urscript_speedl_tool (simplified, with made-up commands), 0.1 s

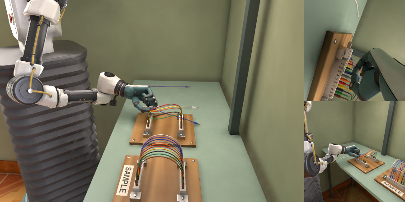R -5 459 853, 46 35 -81, 87 -1 49, 0, tips 17 40 106, 19 50 108, 7 44 70, -10 40 62, -21 40 56. Base. Camera 513, 0 44 90, 100 1 0

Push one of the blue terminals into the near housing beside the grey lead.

speedl(in_tool([0.010, 0.001, 0.009, 0.00, 0.00, 0.00]), a=5)
rq_move(255)
set_thumb([0.000, -0.030, 0.030])
set_index([0.000, 0.020, 0.030])
set_middle([0.001, 0.001, -0.017])
set_ring([0.001, 0.000, -0.018])
set_little([-0.005, -0.002, -0.016])
set_base([0.000, 0.000, 0.00])
